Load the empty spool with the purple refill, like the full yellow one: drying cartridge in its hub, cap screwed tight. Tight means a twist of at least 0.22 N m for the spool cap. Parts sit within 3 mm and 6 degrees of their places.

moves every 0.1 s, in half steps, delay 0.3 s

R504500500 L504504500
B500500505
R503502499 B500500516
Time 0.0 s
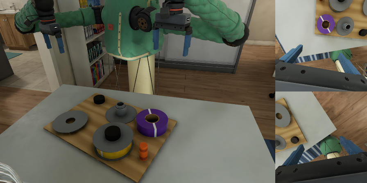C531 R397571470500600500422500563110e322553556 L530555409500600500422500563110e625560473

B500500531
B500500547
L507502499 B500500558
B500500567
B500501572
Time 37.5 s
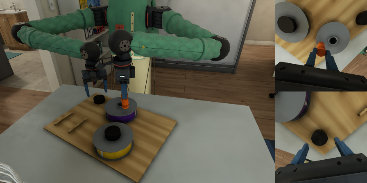C531 R448620444500600500409499458080e340560506 L484599408500600500494500600027e594570459

L488508514
L493506505501498498500
hold
hold
hold
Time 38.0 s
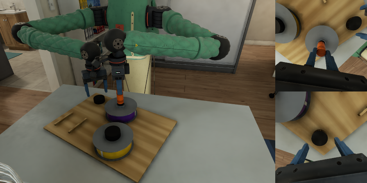C531 R448620444500600500409499458080e340559506 L480600416500600500490500599027e593570459

L498506499
hold
L498510499
L497512498
L497514498
L497516498
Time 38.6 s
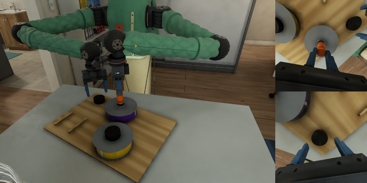C531 R448620444500600500409499458080e340559506 L480601416500600500490500599027e593571459

L498524499
L498532499
L498542499
L498548499
L498548499
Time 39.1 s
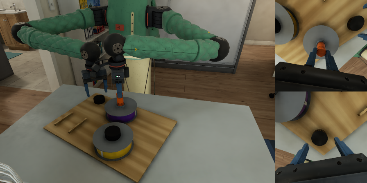C531 R448620444500600500409499458080e340559506 L480606416500600500490500599027e594573459

L498540496
L498526496
L498516499
hold
hold
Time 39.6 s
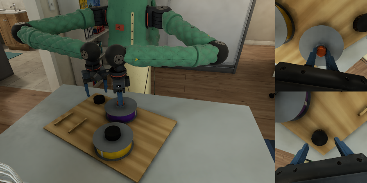C531 R448620444500600500409499458080e340559506 L480616416500600500490500599027e594578460

L497504498500500500528
hold
hold
hold
hold
hold
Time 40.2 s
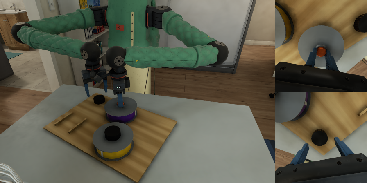C531 R448620444500600500409499458080e340559506 L480616416500600500490500599039e594578460

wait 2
R499504497 L499496497
R500504496 L501490498501500503500
R503508495 L507480499499500511500
R504512493 L513476501498500520500e554486522
R503514495 L521474500498500529500e571496533
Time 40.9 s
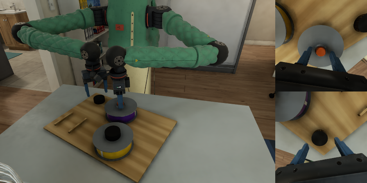C531 R448620444500600500409499458080e340559506 L480615416499600500490500599055e595578460

R502516497 L526476499497500537475e588508547
R501520498 L536486502496500548500
R499522497 L541492500496500555500
R498522499 L543498501496500560500
R497522498 L543498501494500559500
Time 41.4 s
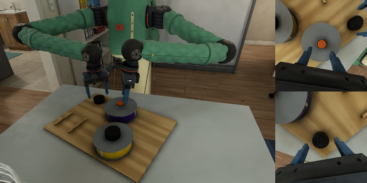C531 R449623443500600500409499458080e341561505 L486608417471596497490500599051e612580470

R497522498 L541502500496500553500
R497518498 L534506501495500545500
R497516498 L524512498498500536500
R497514498 L517514498499500527500
R497512498 L508512498498500515500
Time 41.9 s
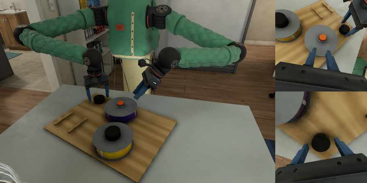C531 R449627443499600500409499458080e341564505 L498607418430571493490500599030e635589491

R499508497500500500460 L503510499499500506500
R499506497500500500460
R498504499501500498460
R498504499501500498460
R498502499500500500490
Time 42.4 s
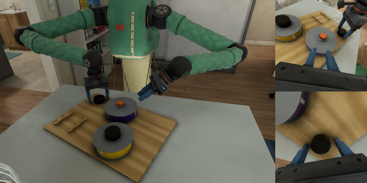C531 R449629443499600500409499458065e342564505 L500609418422562492490500599030e640591497

R498502499500500500490
R498502499500500500490
hold
hold
hold
hold
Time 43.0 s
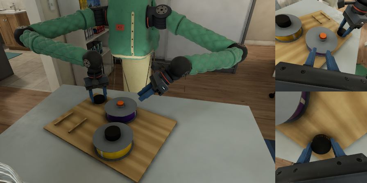C531 R449629443500600500409500458055e341565505 L500609418422562492490500599030e640591497

R501494494500498500500
R509482489500496500500
R518462480500492500500 L499504497
R527444472500488500500
R538432462500484500500
R546436455500480500500e547448465
R557450445500476500500 Le516486512
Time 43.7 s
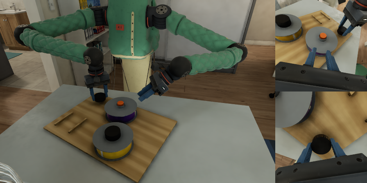C531 R453621440500600500412500453055e345561502 L501609418422562492490500599030e640591497

R562468439500474500500
R562488439500474500500
R559498441498474499500 L497502498
R549506450498478499500
R541508459498482499500
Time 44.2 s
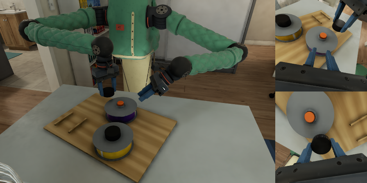C531 R468609426499600500424500435055e362554492 L501610418422562492490500599030e640591497

R532510468500486500500
R523510476500490500500
R511508485
R504506493498498499500
R499504497
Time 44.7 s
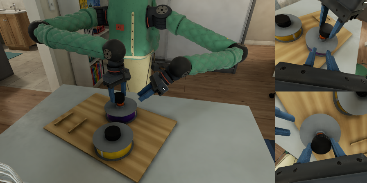C531 R479610416499600500435500424055e375555486 L500609418422562492490500599030e640591497

hold
hold
R499506497 L492508498
R499508497 L486512497
R498512499 L474520497
R498514499 L466526495
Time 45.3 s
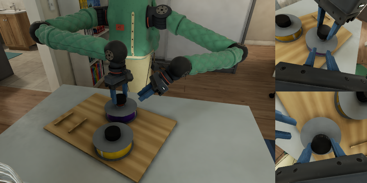C531 R480611416500600499435499424055e376555485 L500609418422562492490500599030e639591497

R497514498 L468528496
R498514496 L475526495
R498512499 L485522498
R500512500 L494518499
R498512499 L498518499
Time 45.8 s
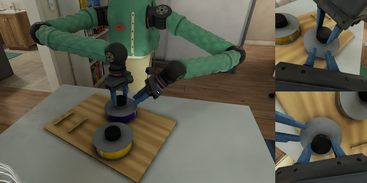C531 R479613415500600500435499424055e376557485 L494614417422562492490500599030e635595494

R497512498 L498516499
R497510498 L498516499
L497518498
hold
R498508496 L497518498501500498500
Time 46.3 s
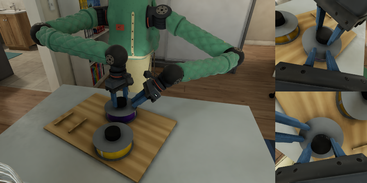C531 R480615416500600499435499424055e376558485 L493617417421561492490500599030e635596494

hold
hold
R498508496500544500500
R498508496500590500500
R498508496501612498500
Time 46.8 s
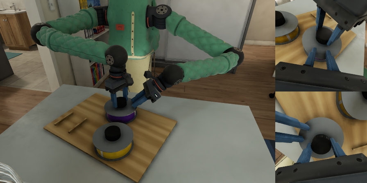C531 R480615416500600500435499424055e376558485 L493617417421560492489500599030e635597494

R498508496501612498500
R498508496500614500500
R498508496501612498500
R498508496501612498500
R498508496500612500500
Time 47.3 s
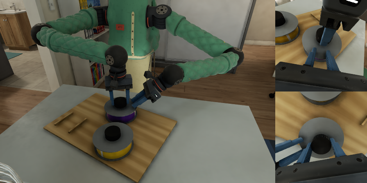C531 R479615416499600500400499505055e377558485 L493617417421560492489500599030e635597494

R498508496498612499500
R498508496498616499500
R498508496500614500500e497486501
R498508496498614499500e495488502
R498508496498612499500e492486502
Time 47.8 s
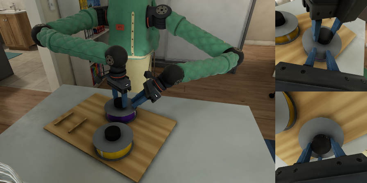C531 R479616416499600500451500587055e377559485 L493617417421560492489500599030e635597494

R498508496500614500500e495492502 Le517490507
R498508496498614499500
R498508496498614499500
R497508498500612500500
R497508498500614500500
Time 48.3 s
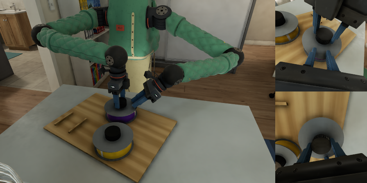C531 R479616416500600500549500587055e376560485 L493617417421560491489500599030e635596494

R497508498500612500500
R497508498500614500500
R497508498500612500500
R497508498500614500500
R497508498500614500500
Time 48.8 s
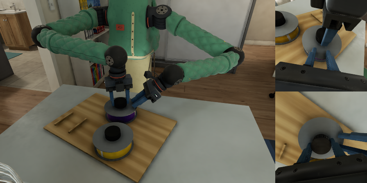C531 R480616416500600500600500505055e376561486 L493617417421560491489500599030e635596494

R497508498500614500500
R497508498500612500500
R497508498500612500516
R497508498500584500500
R497508498500542500500
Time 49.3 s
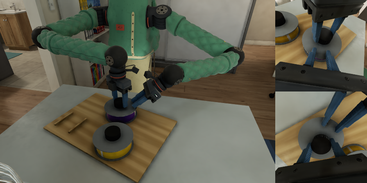C531 R480616416500600500556500417055e376562486 L493617417421560491489500599030e635596494

hold
hold
R501502498500472500500
R499502497502428501500
R499502497502400501500
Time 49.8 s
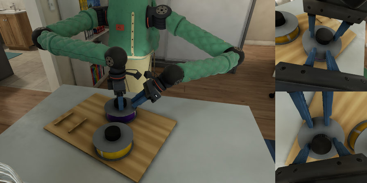C531 R479617416500600499520500402071e376563486 L493617417421560492489500599030e635596494

R497504498500390500500
R497504498501388498500
R497504498501390498500
R499504497500388500500
R499504497500388500500
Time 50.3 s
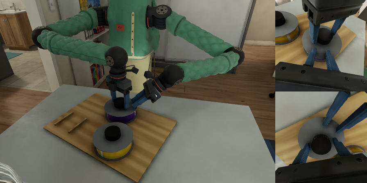C531 R479616416500600500586500449071e376562486 L493617417421560491489500599030e635596494

R499504497500390500500
R499504497500392500500
R497504498500390500500
R497504498501388498500
R497504498501388498500
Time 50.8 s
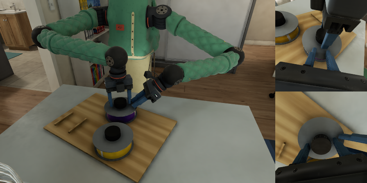C531 R479616416499600500589501545071e376561485 L493617417421560491489500599030e635596494

R499504497500388500500
R499504497500392500500
R499504497500390500500
R499502497500390500500
R498502499500390500500
